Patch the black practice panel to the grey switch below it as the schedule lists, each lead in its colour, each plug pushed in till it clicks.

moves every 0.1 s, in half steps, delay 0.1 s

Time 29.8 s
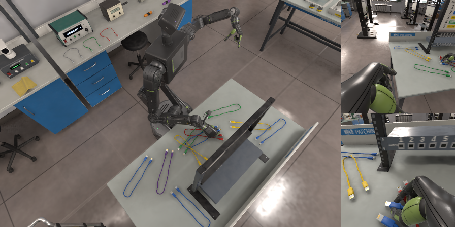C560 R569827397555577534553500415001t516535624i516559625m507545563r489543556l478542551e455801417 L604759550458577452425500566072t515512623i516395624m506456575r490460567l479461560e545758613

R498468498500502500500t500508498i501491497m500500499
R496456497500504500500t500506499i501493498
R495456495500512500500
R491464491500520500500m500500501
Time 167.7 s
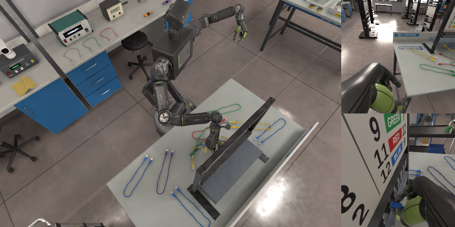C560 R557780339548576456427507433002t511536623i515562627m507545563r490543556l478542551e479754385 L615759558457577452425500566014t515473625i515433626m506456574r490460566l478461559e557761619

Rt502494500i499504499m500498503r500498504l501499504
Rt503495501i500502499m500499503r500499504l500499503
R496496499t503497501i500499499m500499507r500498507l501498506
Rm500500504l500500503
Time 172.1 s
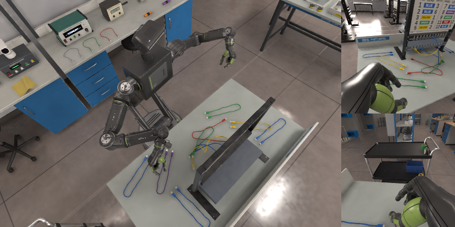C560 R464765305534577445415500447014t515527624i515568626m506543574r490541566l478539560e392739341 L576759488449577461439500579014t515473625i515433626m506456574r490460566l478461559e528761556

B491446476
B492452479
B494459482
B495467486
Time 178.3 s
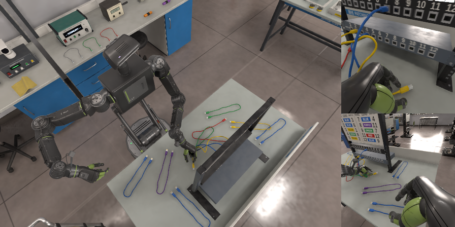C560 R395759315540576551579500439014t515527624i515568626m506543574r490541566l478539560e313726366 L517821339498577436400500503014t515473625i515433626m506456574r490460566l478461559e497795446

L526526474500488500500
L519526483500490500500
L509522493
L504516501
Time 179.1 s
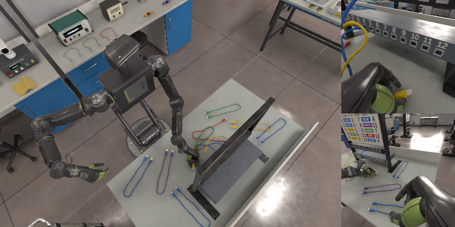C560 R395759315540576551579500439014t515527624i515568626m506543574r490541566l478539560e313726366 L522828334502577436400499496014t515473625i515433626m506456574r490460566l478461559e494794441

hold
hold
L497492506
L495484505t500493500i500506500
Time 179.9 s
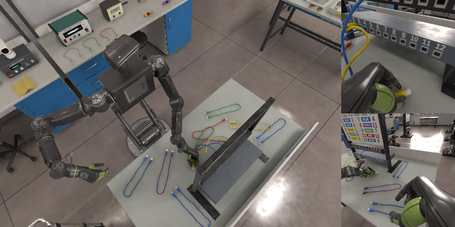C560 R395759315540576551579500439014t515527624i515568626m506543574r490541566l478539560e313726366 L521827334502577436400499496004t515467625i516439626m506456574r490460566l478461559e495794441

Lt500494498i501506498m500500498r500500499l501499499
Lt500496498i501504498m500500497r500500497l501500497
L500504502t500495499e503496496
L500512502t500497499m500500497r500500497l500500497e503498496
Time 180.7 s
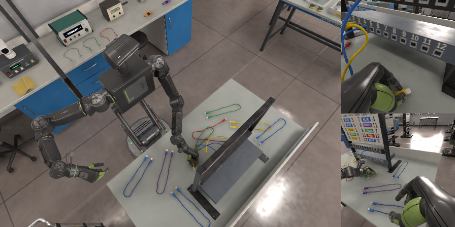C560 R395759316540576551579499439014t515527624i515568626m506543574r490541566l478539560e313726366 L521828334503576435400500496000t518462623i516442625m506456569r490459561l479460556e495794441

Lt496497500i500505499m500500498l500499499
Lt496497499i501506499m500500498r500499498l500500498
Lm500500497r500499498l500500498
Li501507498
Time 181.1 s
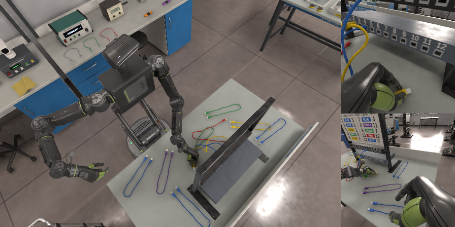C560 R395759316540576551579499439014t515527624i515568626m506543574r490541566l478539560e313726366 L521828334503576435400500496000t518462624i517442625m506456567r490458559l478459554e495794441

L498512502t495497499m500500499l501500500
L498502502m500500502r500501501l501500501
L498500502r500501502
Ll500500502
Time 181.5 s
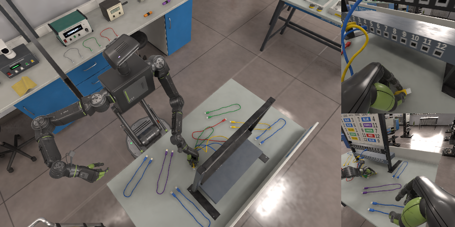C560 R395759315540576551579499439014t515527624i515568626m506543574r490541566l478539560e313726366 L521827334502576435400500496000t517462624i517443625m506456566r490458559l479460554e495794441

Li500505498m500500501
hold
Lt498495498m500500501
hold
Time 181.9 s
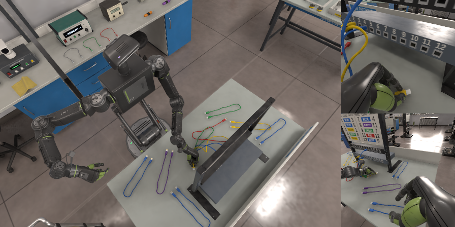C560 R395759315540576551579499439014t515527624i515568626m506543574r490541566l478539560e313726366 L521827334502576435400499496000t516463624i516444625m506456568r490459560l478460555e495794441

L499500504
L497494504
L490488502500502500500
L476482498500508500500r500500501
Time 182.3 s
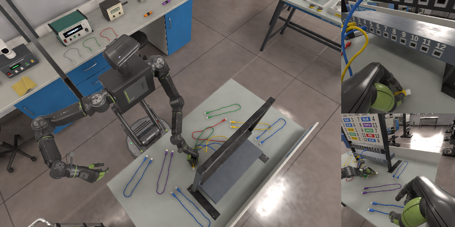C560 R395759315540576551579500439014t515527624i515568626m506543574r490541566l478539560e313726366 L521827334502577436400499496000t515462623i516444624m506456568r490459560l478460555e495794441

L461484492500512500500t501496499
L449490490500516500500t502495499i501506498m500500499r500500499l501500499
L443494489500518500500t502496499i501504498m500500497r500499497l500500498
L445494492500518498500e494500499
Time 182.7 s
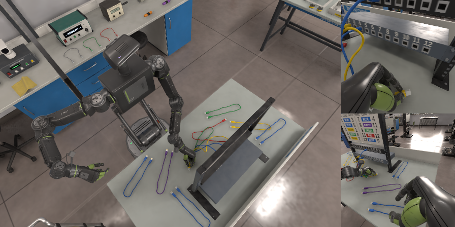C560 R395759315540576551579500439014t515527624i515568626m506543574r490541566l478539560e313726366 L512824332496577436400499506000t514461623i516445624m506456568r490459560l479460555e493795441

L451494491501518494500i501504499m500500497r500499498l500499498e497498493
L463492490504516488500r500499498e496496489
L475492490507512479500e494494483
L487490490508508471500l500500499e495490479
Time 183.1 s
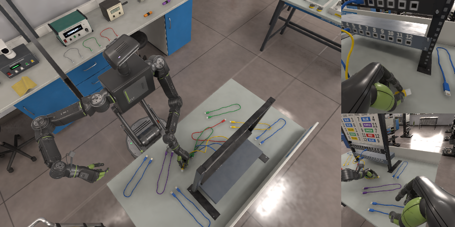C560 R395759315540576551579500439014t515527624i515568626m506543574r490541566l478539560e313726366 L502824330494579439402506518000t515460623i517444625m506456565r490457557l478459553e492794439

L492492489509508467500i500505498e502484476
L494492489509508467500m500499499e512476474
L495492491509508467500e517474470
L495492491509508467500e515472470
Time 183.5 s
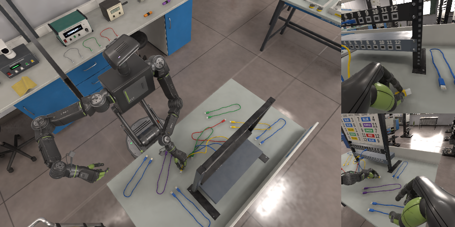C560 R395759315540576551579500439014t515527624i515568626m506543574r490541566l478539560e313726366 L501822327510582444407528525000t515461623i516445624m506455564r490457557l478459552e494790434

L493492491511508467500e509470467
L493490491511508467500e505470466
L495492491511508465500t501496499
L495494491511508465500
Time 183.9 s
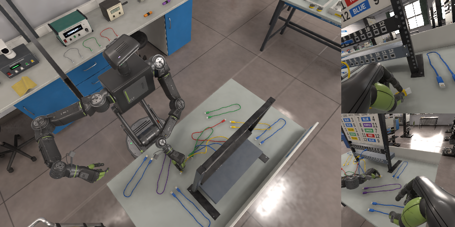C560 R395759315540576551579500439014t515527624i515568626m506543574r490541566l478539560e313726366 L501821325528582450419548533000t515461623i516445624m507455564r490457557l478459552e496784428

L493492491509508467500
L493494491509508467500t500496499
L495494491509508467500t500495498i501505498
L495494491509508467500t499503501i499497501m500502511r500503509l501502508
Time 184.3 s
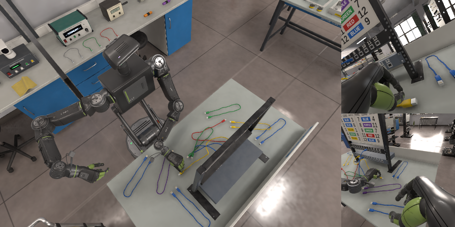C560 R395759315540576551579500439014t515527624i515568626m506543574r490541566l478539560e313726366 L500820323545576454435564542000t516459623i517447624m507455564r490457557l478459552e492782424

L493496491509508469500t500498500i500502500m500502509r500502508l501502506
L491498493508506471500t501492497i501507497m500501504r500501503l501501503
L489504494507504479500t501486495i502513495m500500497r500500497l501499498
L486512496504502488500t500501500i500499500m500500502r500500502l500500502
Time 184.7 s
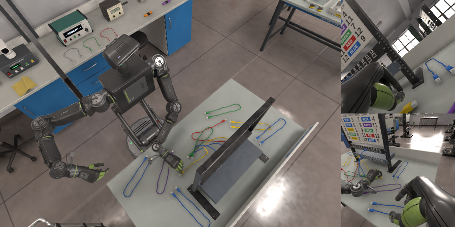C560 R395759315540576551579500439014t515527624i515568626m506543574r490541566l478539560e313726366 L499819320559568456453573549000t516458623i517447624m507457571r490459563l479461557e488781421

L484518498501502496500t500501501i500499501m500500501r500500501l500500501
L484518500t500501500m500499500r500499500l500500501
L486514500m500500498l500500498
L492510501500500500500t500503501i500498501m500500502r500500502l500500502
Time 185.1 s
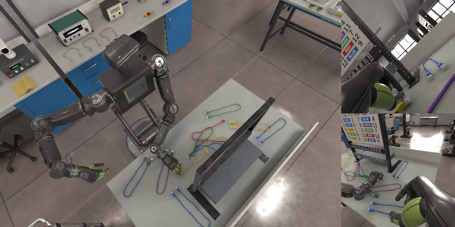C560 R395759315540576551579500439014t515527624i515568626m506543574r490541566l478539560e313726366 L496823319561566456456574551000t515459623i517446625m507456571r490459563l479460557e483782420

L494504501m500500502r500501503l500500502
L498500502m500500504
Lr500500502l500500501
hold
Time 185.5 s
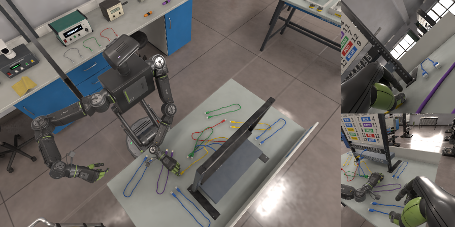C560 R395759315540576551579500439014t515527624i515568626m506543574r490541566l478539560e313726366 L495825319561566456456574551000t515462624i517444626m507457573r490460565l478460559e481782419

hold
L501496504497498504500t500511500i498490500
L501494506497498510500i498489500
L503490509495496519500
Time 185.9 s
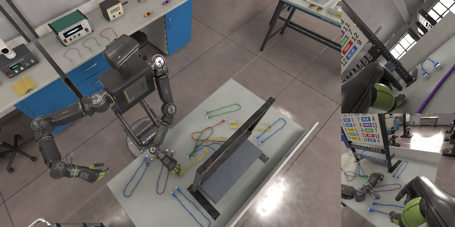C560 R395759315540576551579500439014t515527624i515568626m506543574r490541566l478539560e313726366 L495824319559567456453573549008t515470625i515437626m507457575r490459566l478461560e482782420

L504488511492494527500
L504486513489492531500
L506486513489490533500
L506486513489490535500e523498508
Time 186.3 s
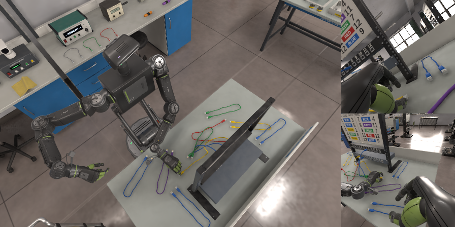C560 R395759315540576551579500439014t515527624i515568626m506543574r490541566l478539560e313726366 L495822321546576454435564541013t515473624i515433626m507457575r490459566l478461560e487784423

L506488513489492535500e530492504
L506488513489492533500e532488505
L506488513489490533500e530488504
L506488513489490535500e530488504
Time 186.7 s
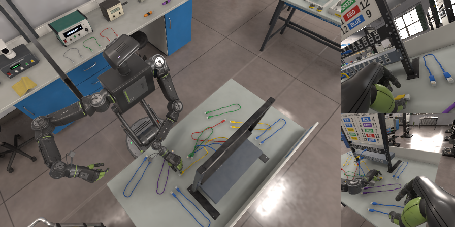C560 R395759315540576551579500439014t515527624i515568626m506543574r490541566l478539560e313726366 L496821323529581450418548531014t515473624i515433626m507457575r490459566l478461560e494782424

L504488513489492535500e531488507
L504488513489492533500e531488509
L506490513489492533500e529490510
L506490513489492535500e524496514
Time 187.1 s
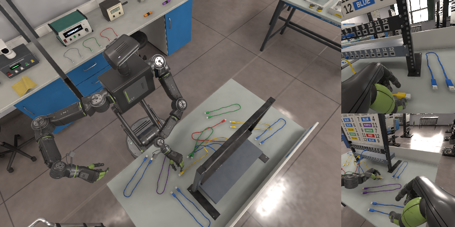C560 R395759315540576551579500439014t515527624i515568626m506543574r490541566l478539560e313726366 L496819325512582444407528522014t515473624i515433626m507457575r490459566l478461560e501779427

L506488513489492535500
L504490513491492533500
L504492513492492529500
L502494510493494521500
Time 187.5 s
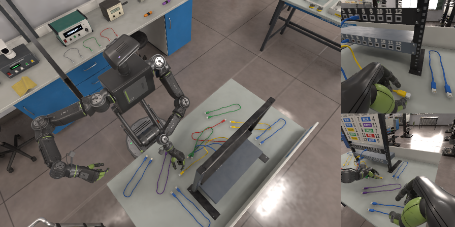C560 R395759315540576551579500439014t515527624i515568626m506543574r490541566l478539560e313726366 L496817327495578438401506515014t515473624i515433626m507457575r490459566l478461560e504781431

L503496507496496514500
L501496504497498508500
hold
hold
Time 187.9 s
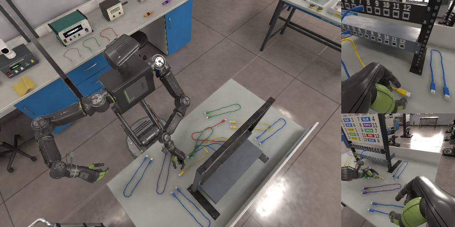C560 R395759315540576551579500439014t515527624i515568626m506543574r490541566l478539560e313726366 L497817328491576436401500513014t515473624i515433626m507457575r490459566l478461560e505782433

hold
L499484504
L499466506
L504444515500504500500e524482502
L512428528500506500500e539476510
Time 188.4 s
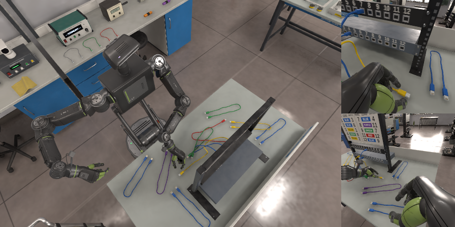C560 R395759315540576551579500439014t515527624i515568626m506543574r490541566l478539560e313726366 L496812328491576436401500513014t515473624i515433626m507457575r490459566l478461560e507780433

L520420543500508500500e547476525
L524422556500510500500e551478538
L528430567500512500500e555478551
L531442575500514500500e557480563
